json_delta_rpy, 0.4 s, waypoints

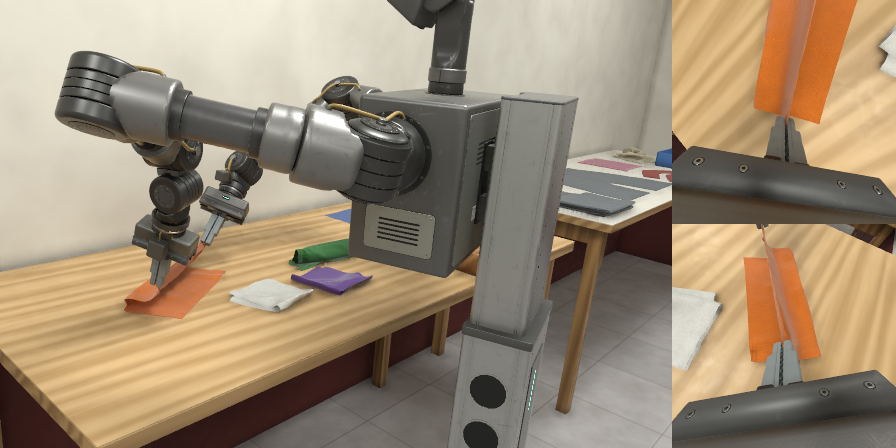R 606 -50 878, -1 69 -72, 91 31 28, 2. L 520 207 880, 33 -11 -94, -91 -31 -28, 2. Base. Camera -280 1061 1346, 42 -86 -28, -89 -46 7

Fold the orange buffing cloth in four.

{"right": {"position": {"x": -19.2, "y": -6.6, "z": -28.1}, "rotation": {"roll": -0.7, "pitch": -2.9, "yaw": -0.6}, "grip": 0.04}, "left": {"position": {"x": -19.8, "y": -6.7, "z": -27.2}, "rotation": {"roll": 0.9, "pitch": -2.4, "yaw": 0.0}, "grip": 0.00}}
